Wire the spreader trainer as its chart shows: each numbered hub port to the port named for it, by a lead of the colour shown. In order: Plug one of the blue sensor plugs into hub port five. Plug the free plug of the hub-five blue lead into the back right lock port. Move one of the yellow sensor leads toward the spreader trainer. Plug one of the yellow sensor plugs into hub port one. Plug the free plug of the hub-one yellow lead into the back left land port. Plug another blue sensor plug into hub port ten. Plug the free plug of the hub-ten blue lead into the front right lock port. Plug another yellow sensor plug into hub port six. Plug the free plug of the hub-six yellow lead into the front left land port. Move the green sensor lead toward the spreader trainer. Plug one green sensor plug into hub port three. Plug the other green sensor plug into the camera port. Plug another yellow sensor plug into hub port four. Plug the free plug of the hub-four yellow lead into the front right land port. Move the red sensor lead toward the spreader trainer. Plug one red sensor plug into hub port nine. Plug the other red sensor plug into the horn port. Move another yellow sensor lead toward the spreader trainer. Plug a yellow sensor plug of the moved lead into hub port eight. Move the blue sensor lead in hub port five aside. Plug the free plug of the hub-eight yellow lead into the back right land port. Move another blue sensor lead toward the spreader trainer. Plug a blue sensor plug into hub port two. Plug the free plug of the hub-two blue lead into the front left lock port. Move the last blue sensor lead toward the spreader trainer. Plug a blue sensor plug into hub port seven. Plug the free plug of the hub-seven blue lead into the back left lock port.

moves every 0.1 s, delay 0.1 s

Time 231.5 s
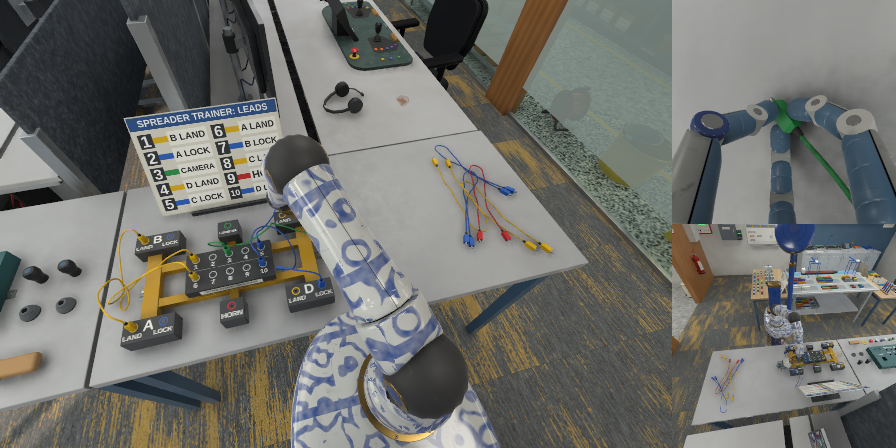C554 R511690381571571502429571498012t500486647i513504646m487504646e486580336

Rt500503498i496501498m504501498
Rt500507496i490498495m510498495
Rt500510494i485494492m515494492
Rt500511494i485494492m515494492
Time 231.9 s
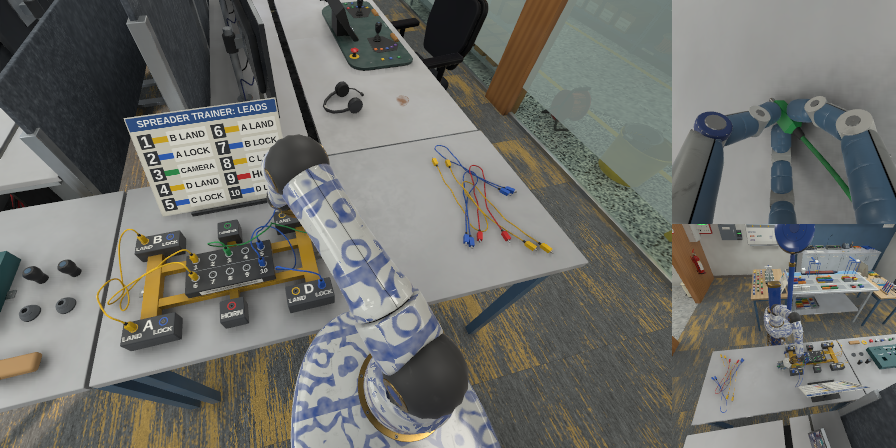C554 R511690381571571502429571498009t500488646i512504645m488504645e486580336

R500500500
R500493500t500509495
R500484500
R500479500t500506497i485495492m515495492
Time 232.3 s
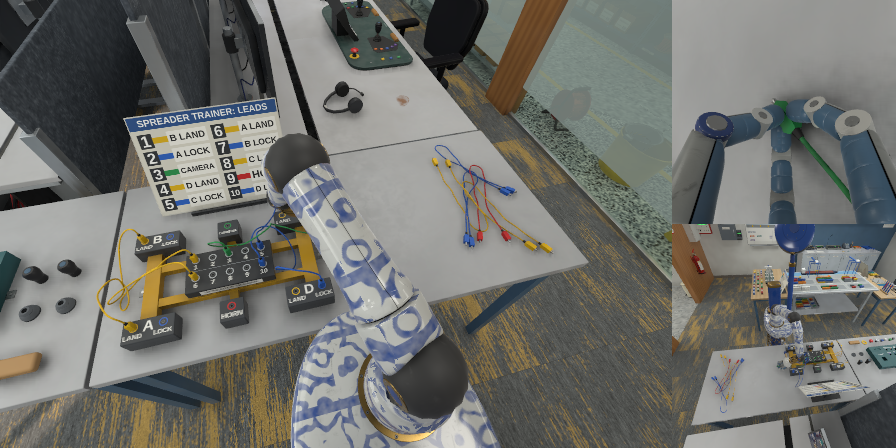C554 R511688381571571502429571498007t500491644i512504645m488504645e486579336

R500479500
R500481500
R500483500
R500489500
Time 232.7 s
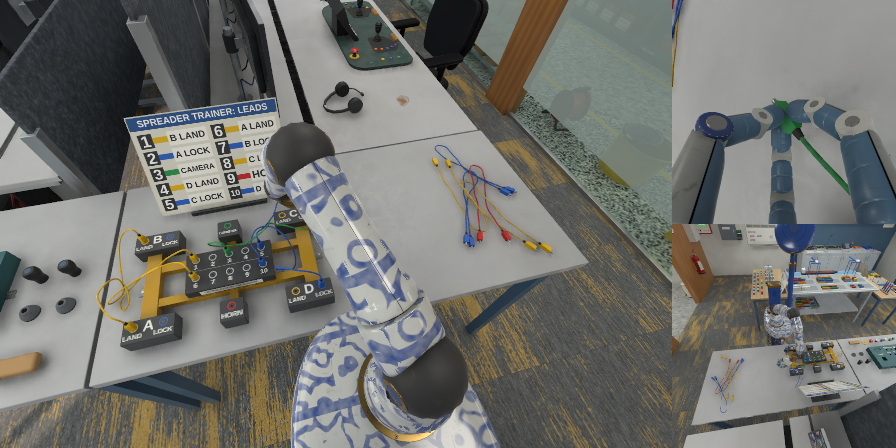C554 R511680381570571502429570498006t500491644i512504645m488504645e488572334

Ri484495492
Rm516495492
Rt500505498
R500498500i484495491m516495491
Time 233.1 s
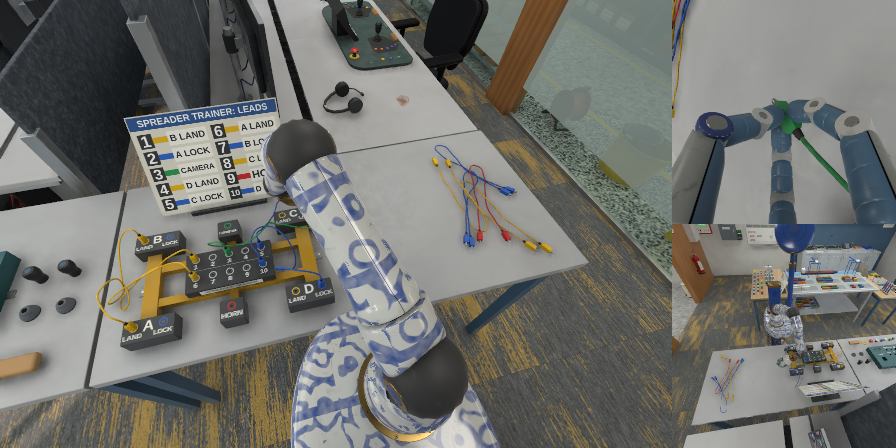C554 R511678381571571502429571498006t500492644i512504645m488504645e489571333

R496489499501502504500
R491477498502505508500
R487465497502508511500
R484457496502510514500
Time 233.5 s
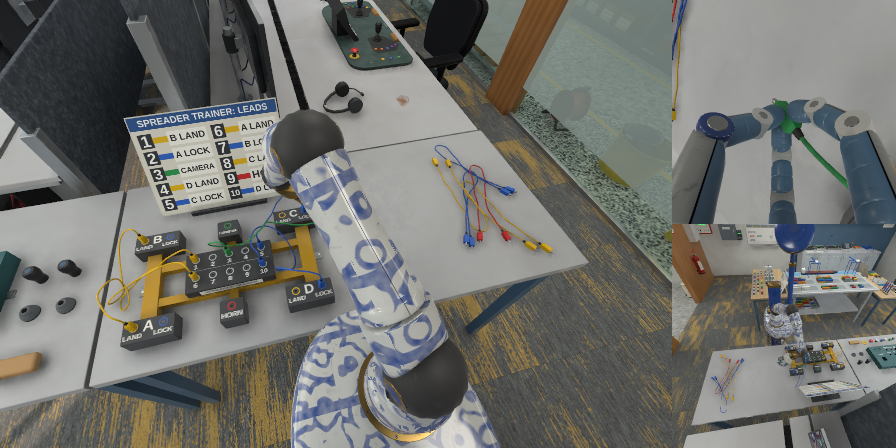C554 R508671380565576500424565503006t500492645i512504645m488504645e491566331

R483454497502510515500
R482455498502510515500i483495491m517495491
R479457502503511515500
R477458506504511514500t500504498m517496491
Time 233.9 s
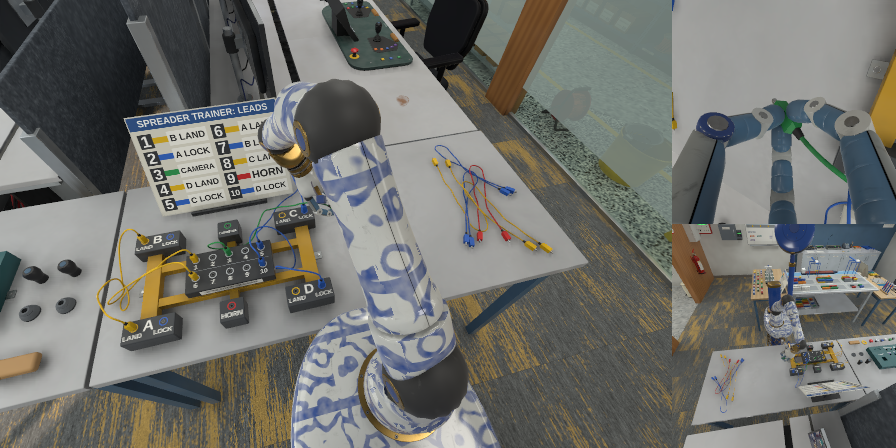C554 R500653379546588495413547517006t500492645i512504645m488504645e501552324

R475460510505511514500
R474464512506510514500i483496491
R473466515507510514500
R472467516507510514500
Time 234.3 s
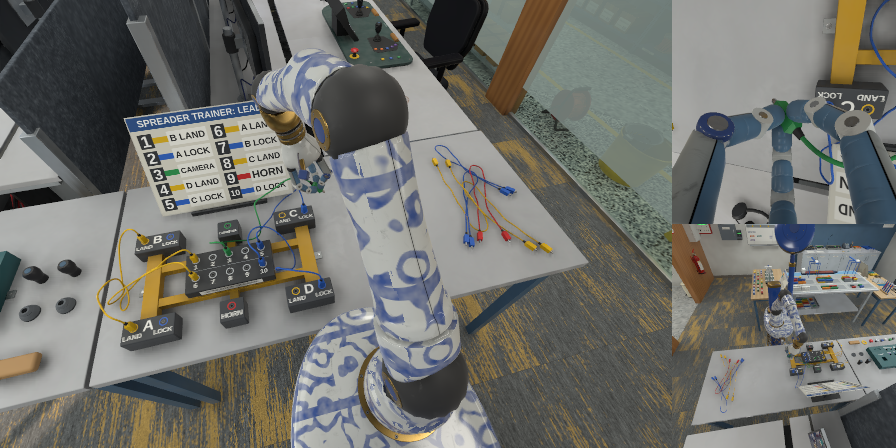C554 R488636383527596498410526534006t500492645i512505646m488504645e507546319

R471469518507510514500
R471470520508509514500
R470471521508509514500
R470472521508510514500m517496491
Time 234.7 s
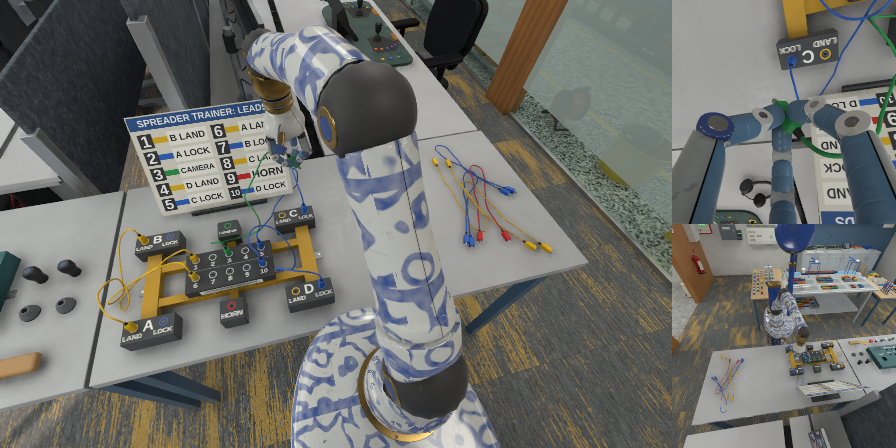C554 R475623392507600507413503549006t500492645i512505646m488504645e508544317

R469472521508510515500t500503498
R469473520507509515500i483496491
R468478518507509515500
R467486513507508515500
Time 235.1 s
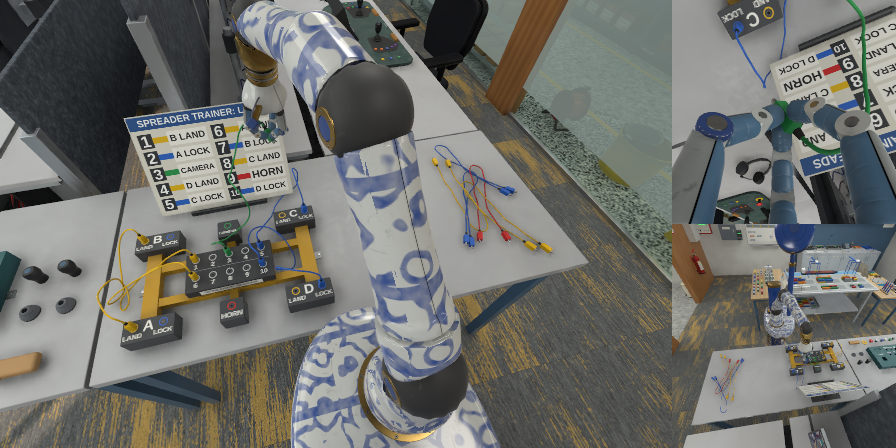C554 R461611401488598518423479560007t500491645i512505645m488504645e508545319

R464500503507507515500t500503499
R463515493508506513500m517497491
R466529483507504510500
R472537477506503507500
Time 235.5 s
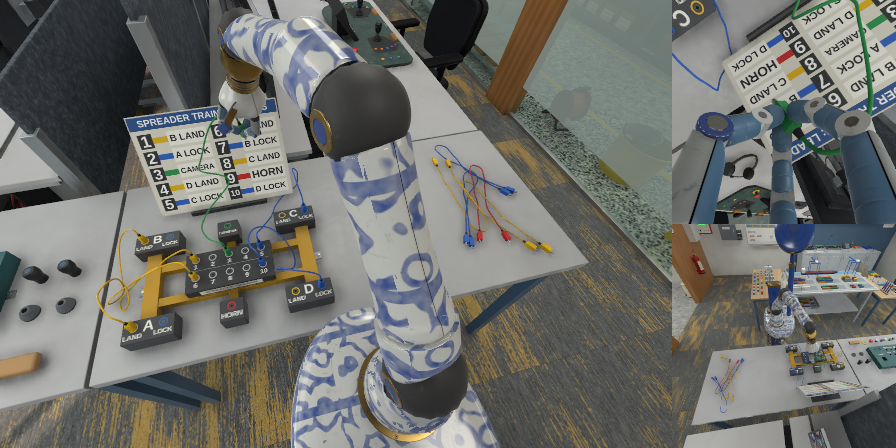C554 R445613402472591530435459564007t500491645i512505646m488505645e507544316

R476540475506502506500
R476542474506501505500
R477542473505501504500i482497490
R477542474505501504500
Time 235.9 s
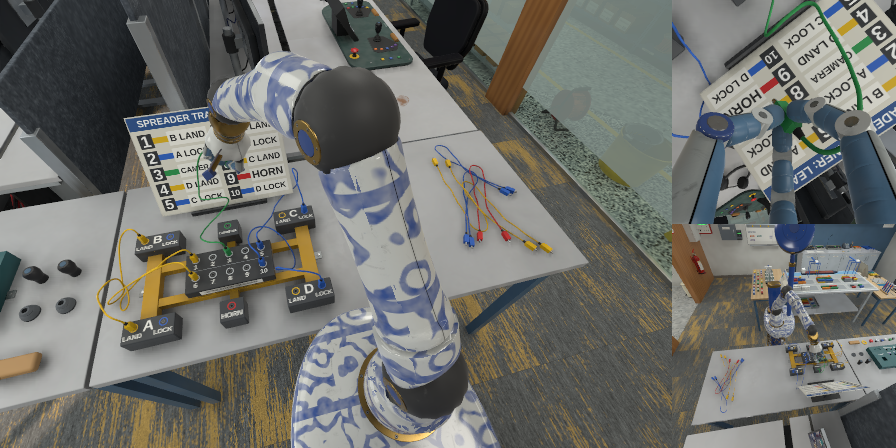C554 R434630392465586538440449562007t500491645i512505646m489505645e503542311

R478542475505501504500t500502499
R481542478504500504500
R486541484503500503500
R492539490502500502500m518496490
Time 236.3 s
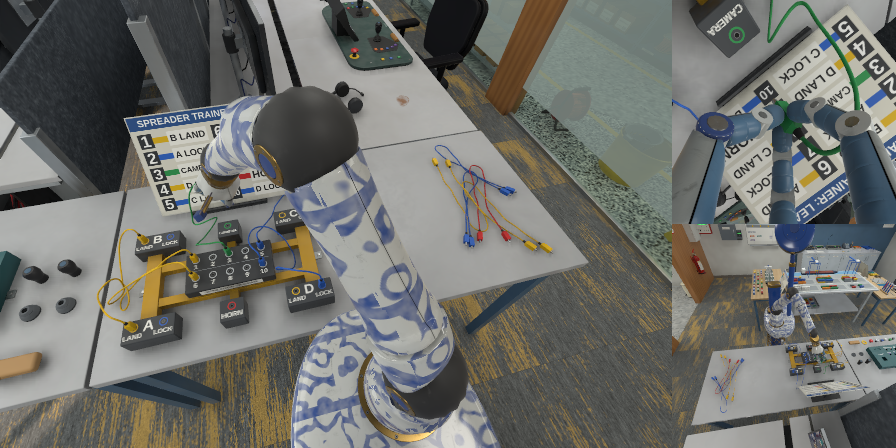C554 R425648382461581543444442559007t500491645i512505645m488505646e494545309

R496537494
R499534497501500500500
R501530499
R501526500
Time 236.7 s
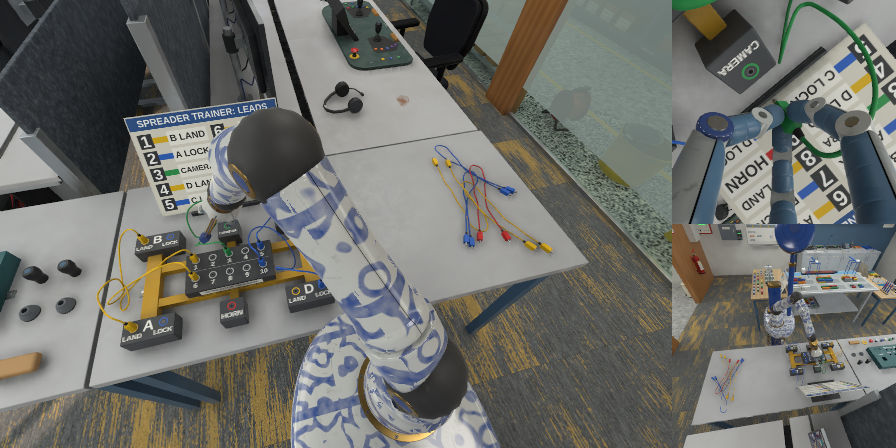C554 R423663380460580545445440558007t500491645i512505645m488505645e486552311

R501515500
hold
hold
R500500500i481497490
